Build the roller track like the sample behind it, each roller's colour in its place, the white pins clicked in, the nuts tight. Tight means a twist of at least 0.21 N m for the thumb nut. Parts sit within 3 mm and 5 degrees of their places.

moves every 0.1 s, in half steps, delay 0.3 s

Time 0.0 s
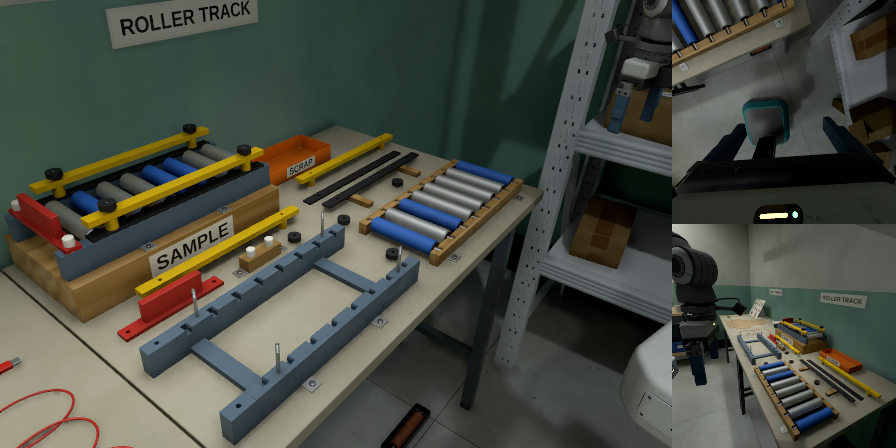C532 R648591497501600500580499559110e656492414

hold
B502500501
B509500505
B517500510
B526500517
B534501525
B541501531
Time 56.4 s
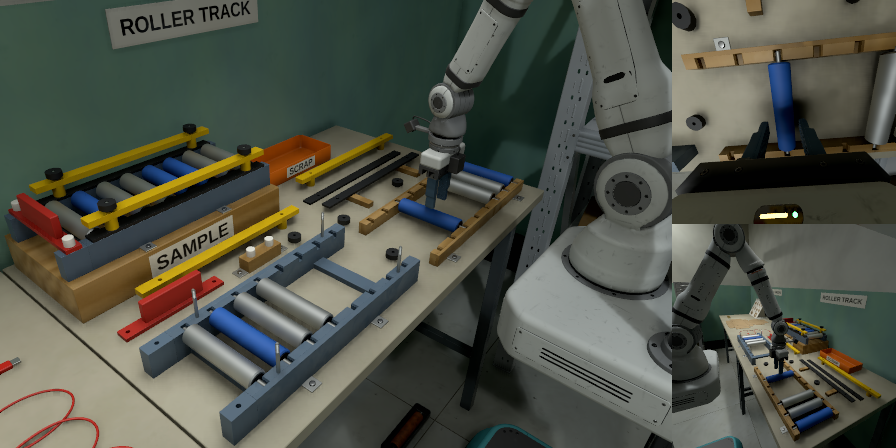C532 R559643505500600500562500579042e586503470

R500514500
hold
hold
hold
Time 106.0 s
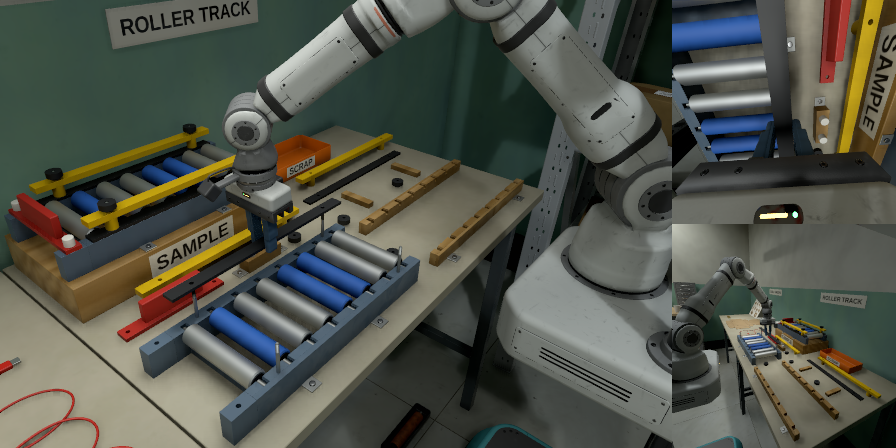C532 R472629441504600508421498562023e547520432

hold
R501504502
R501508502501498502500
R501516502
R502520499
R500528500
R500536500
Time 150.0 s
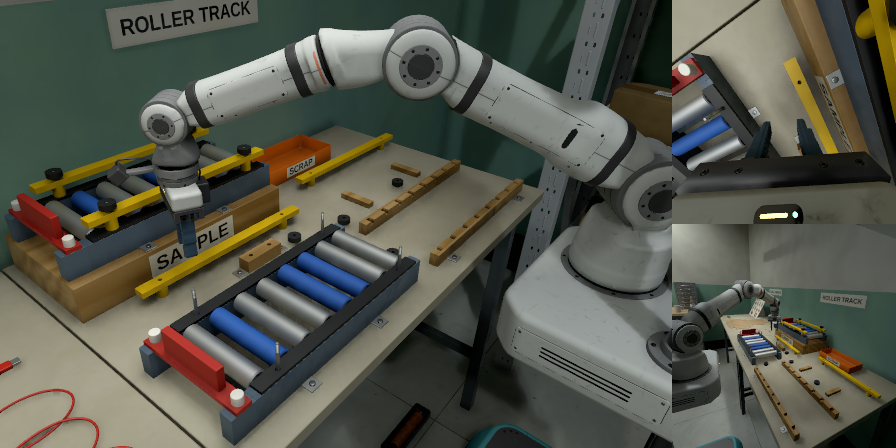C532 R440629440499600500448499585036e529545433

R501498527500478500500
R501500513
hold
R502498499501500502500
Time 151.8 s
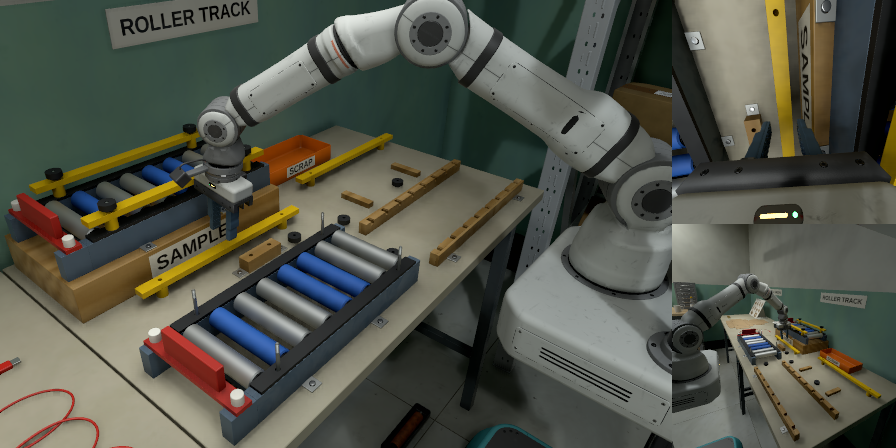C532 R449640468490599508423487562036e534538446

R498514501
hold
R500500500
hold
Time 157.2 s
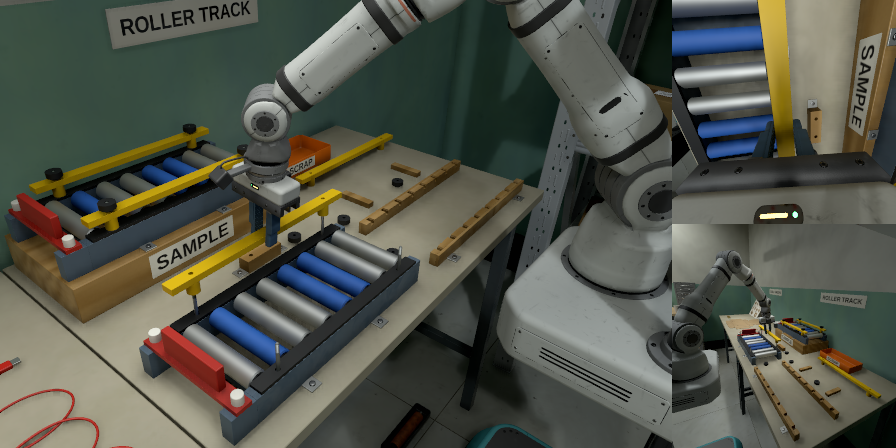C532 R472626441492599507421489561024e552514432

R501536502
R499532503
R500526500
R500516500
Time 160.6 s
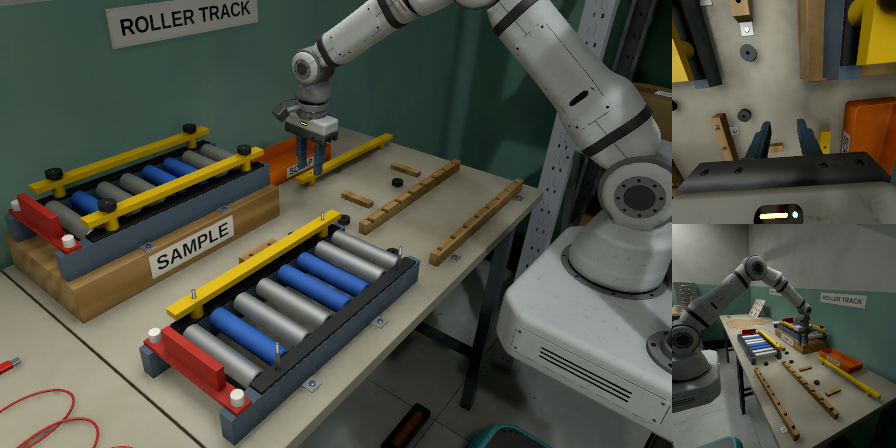C532 R489628519497600503421496562036e557522470

R524500624
R524500619499500498500
R520500603
R517502584
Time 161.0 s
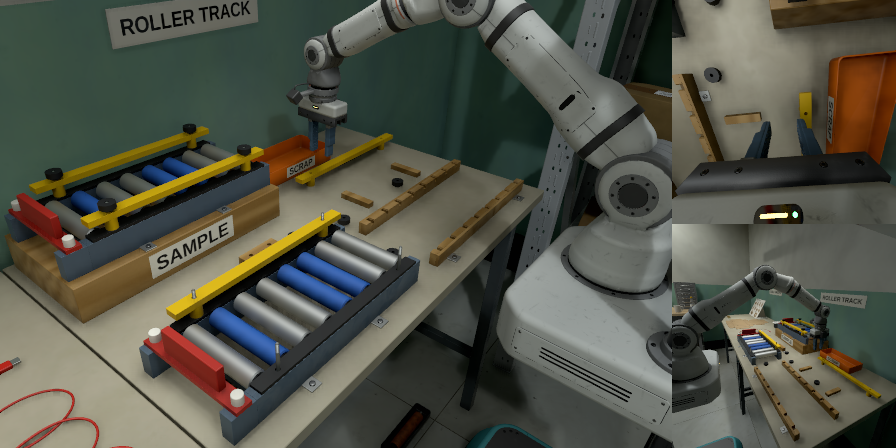C532 R495628545499600501422498562036e558532484

R511504558501500497500
R509506536
R501504515
R500500504
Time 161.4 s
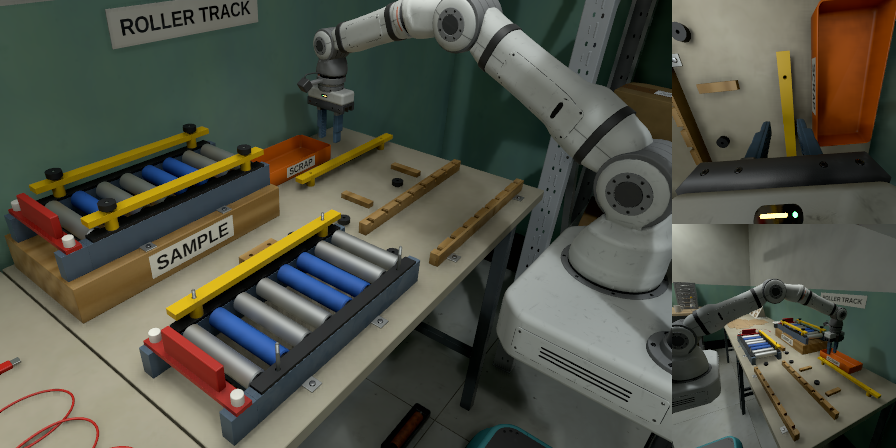C532 R499629565499600501422499562036e559545496

hold
hold
hold
hold
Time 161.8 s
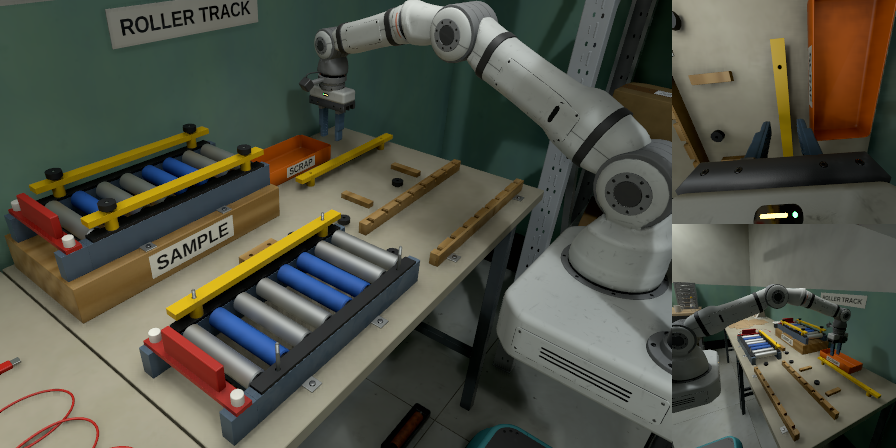C532 R500629568501600501422500562036e558550499

hold
R515510519
R531520540
R544532556
R545540557
R540548549
R531556540
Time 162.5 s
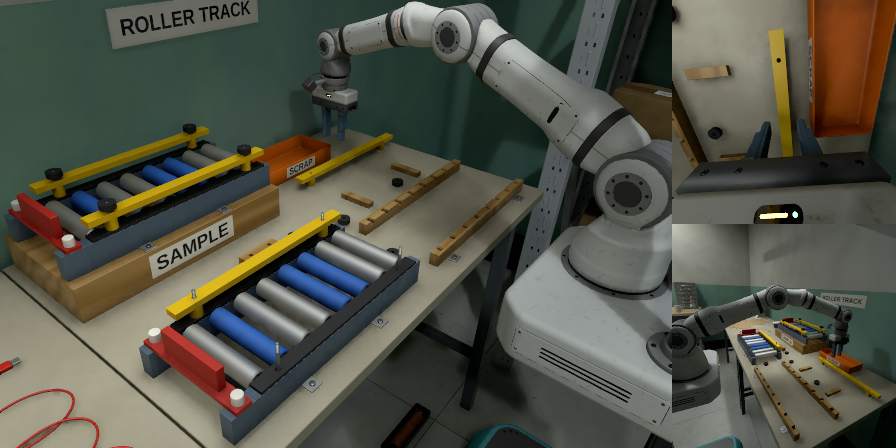C532 R503631571501600501422500562036e560552501

R518562524
R507560508
R502548499
R500530500
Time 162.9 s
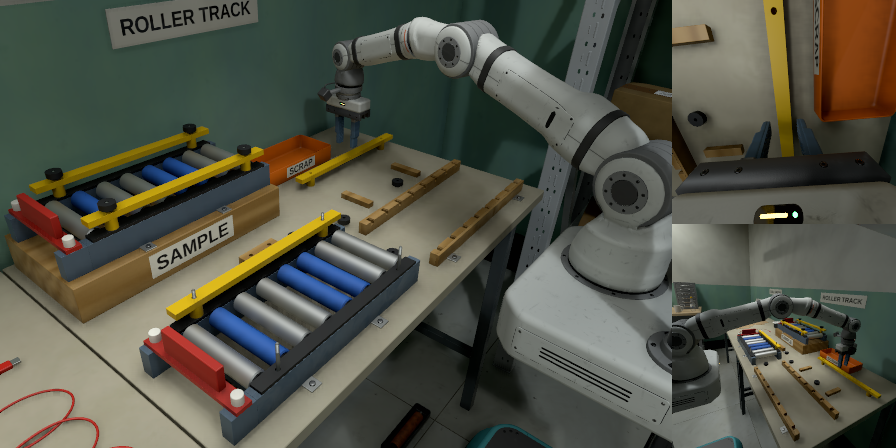C532 R511640581500600500422500562036e563560507

R500514500
hold
hold
hold
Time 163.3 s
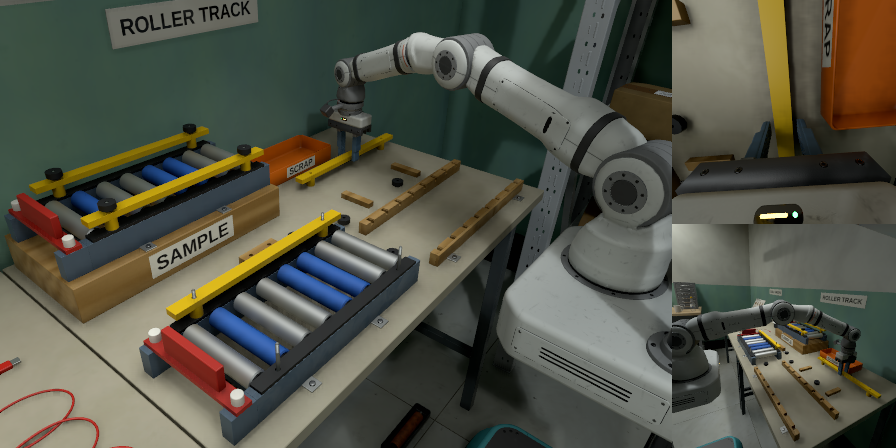C532 R512650582501600501422500562036e563566509

R500500500
R500500500501500502478
hold
hold
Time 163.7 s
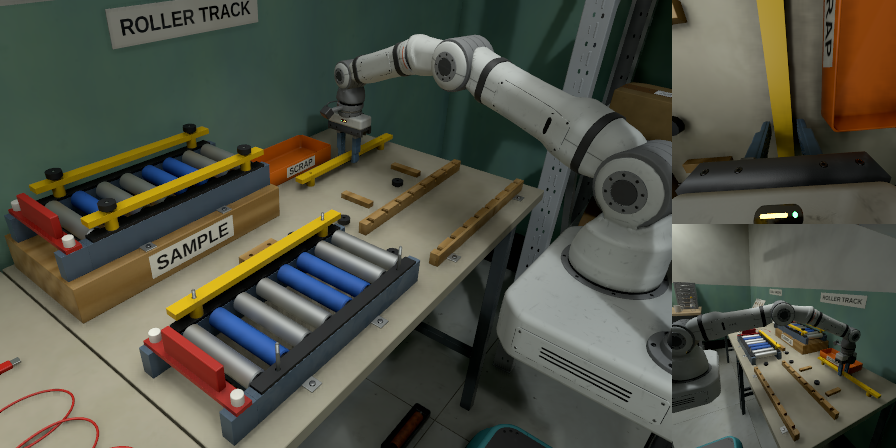C532 R512651582501600501422500562036e563566509

R502500499
hold
hold
hold
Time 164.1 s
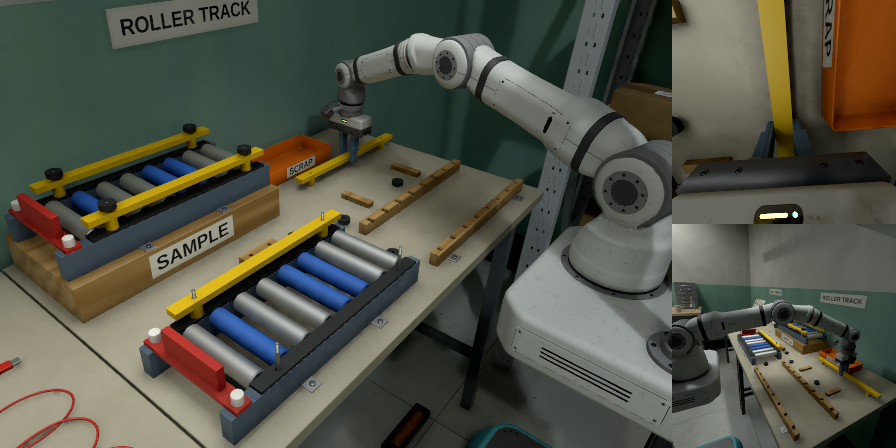C532 R512651582500600501422499562024e563565509

hold
R500468500
R501432497
R500394488
R501382472
R500390441
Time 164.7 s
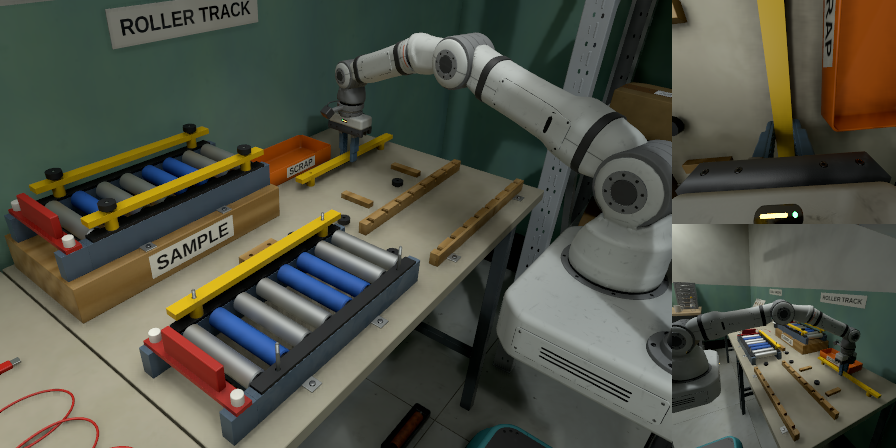C532 R512650582500600501422499562023e563565508

R499412411
R500440384
R502462374
R500482368
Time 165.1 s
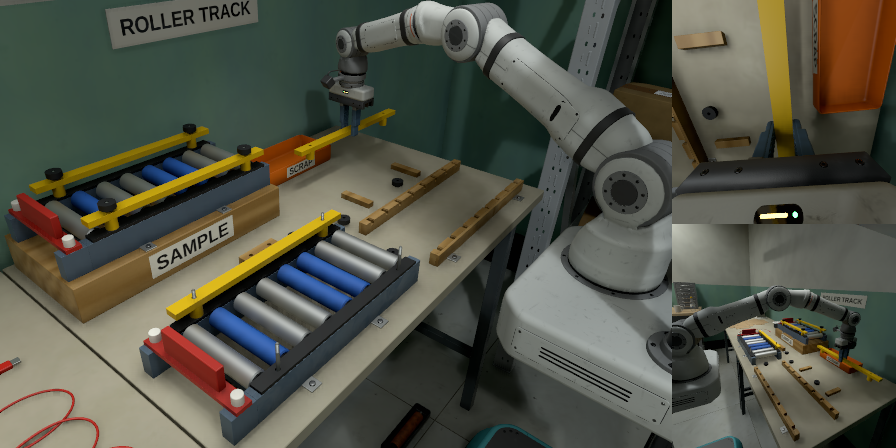C532 R512628577500600501422499562023e565548503

R500492368
R500498368
R500498368
R500498368
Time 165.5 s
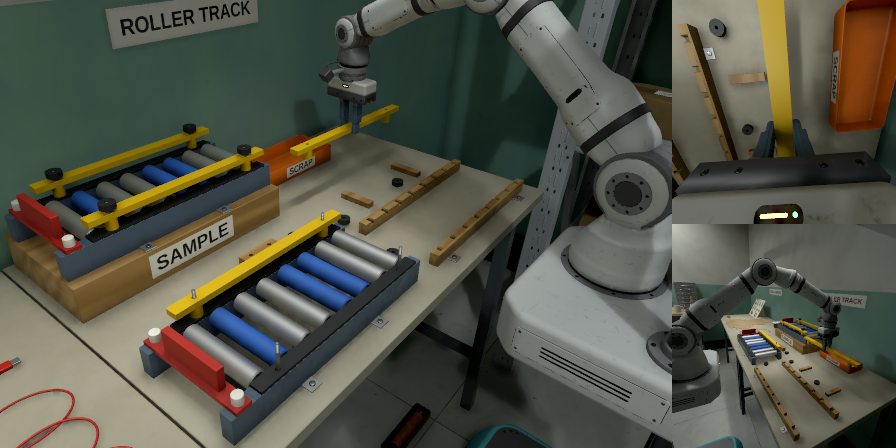C532 R511620552499600502422498562023e568525487

R500498368
R500498368
R499498366
R499498366
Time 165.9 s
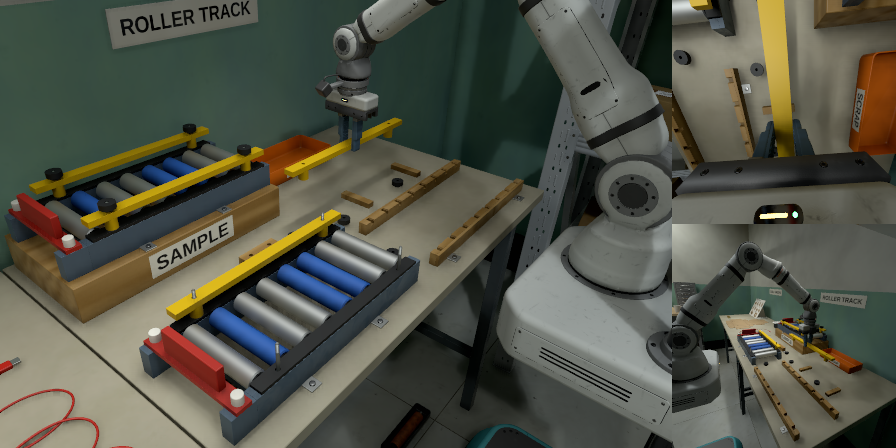C532 R511620526499600502422499562023e570513472

R500498368
R500498368
R499498368
R499498368
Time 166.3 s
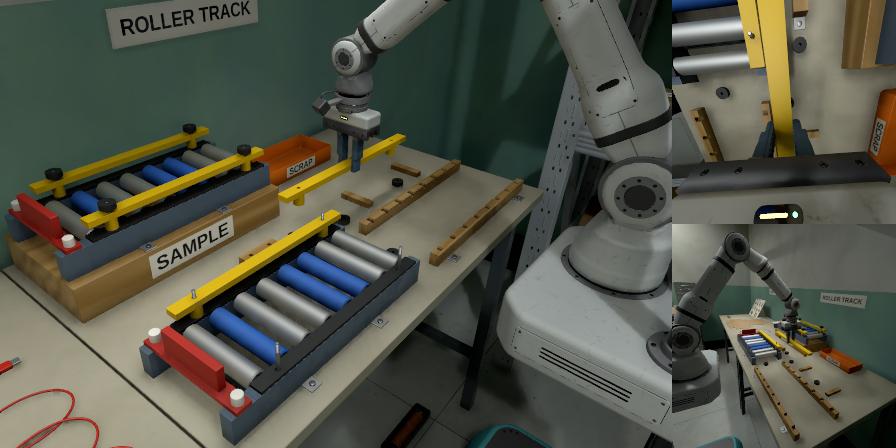C532 R510620499499600502422498562023e572505458

R500500368
R500498368
R499498366497498499500
R498498367
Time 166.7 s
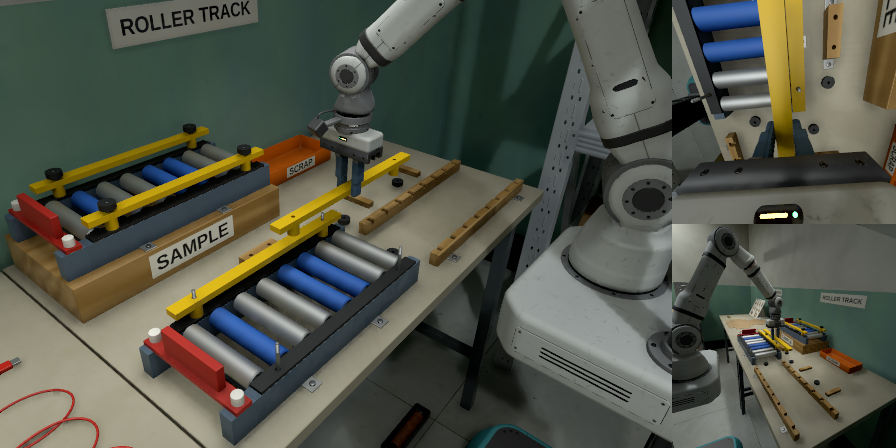C532 R509620472499600502422498562023e575501446

R499500368
R498500371
R499500377
R499502391
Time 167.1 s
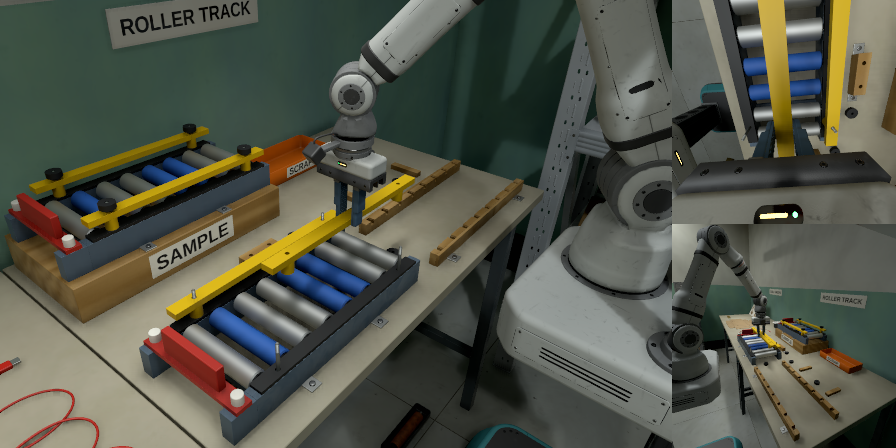C532 R508620445500600501421499562023e576498435

R498506412
R497514445
R497520474
R499514494
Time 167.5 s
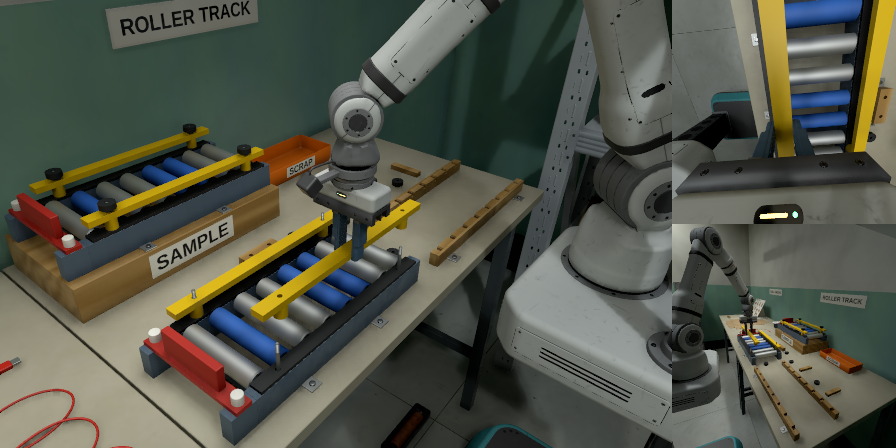C532 R508620421499600501421499562023e576499425

hold
hold
hold
hold
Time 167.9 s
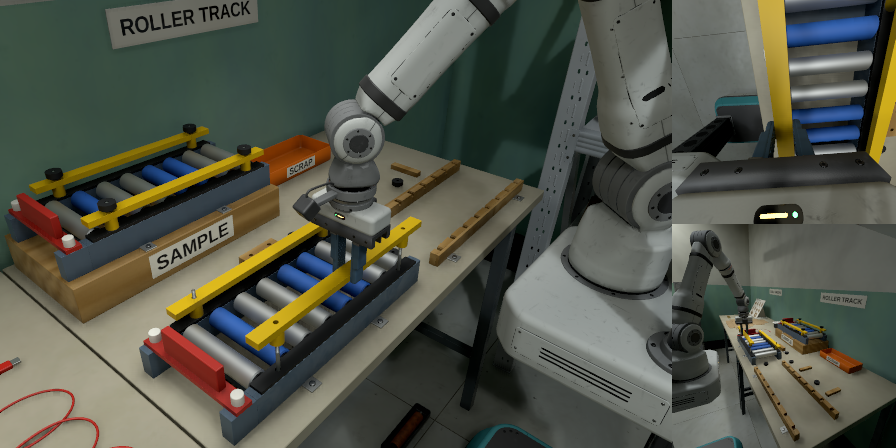C532 R507623413500600500421499562023e573500422

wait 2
R500504500
R500508500499500498500
R500516500
R500520500
R502528499
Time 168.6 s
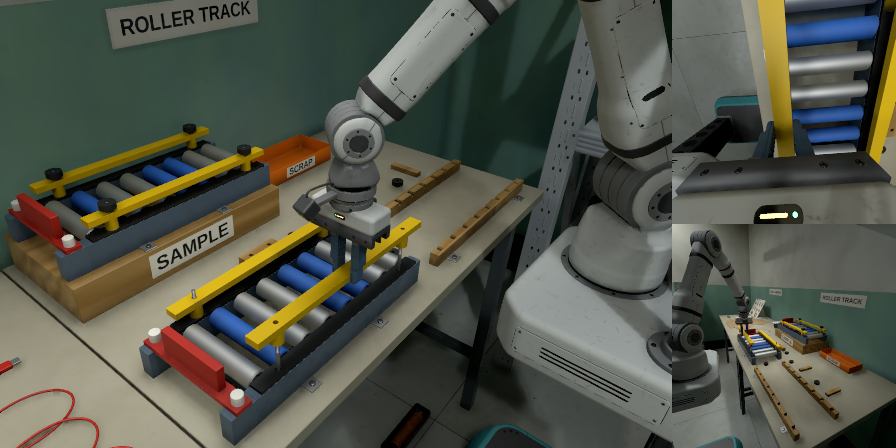C532 R507623413499600500421499562023e573500422

R502532499
R500538500
R500538500
R501530502
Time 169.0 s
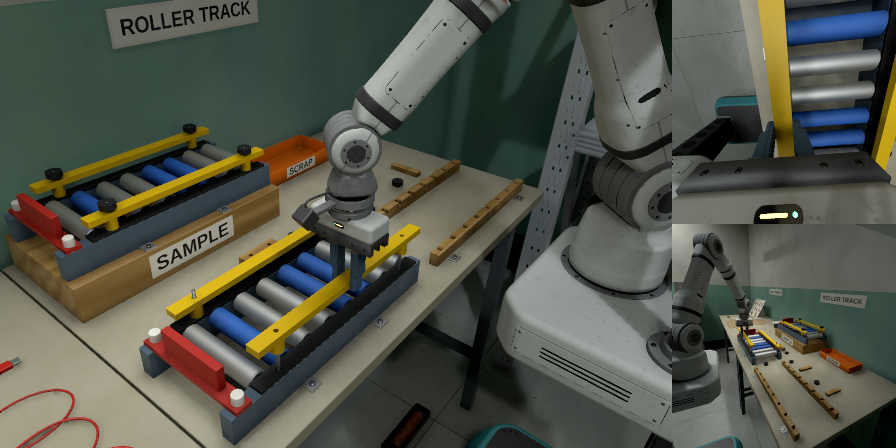C532 R507628413500600500421500562023e570502422

R500522500
R500512500
hold
hold
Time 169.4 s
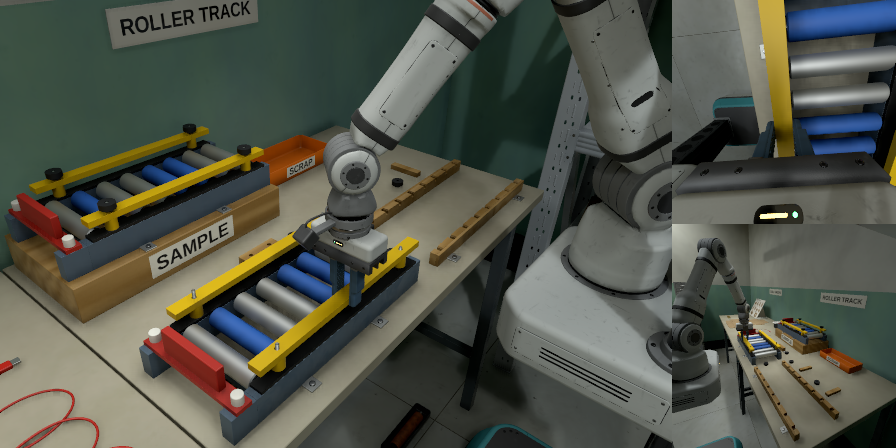C532 R507635413500600500421500562023e565505421

hold
R502500499502500499513
hold
hold
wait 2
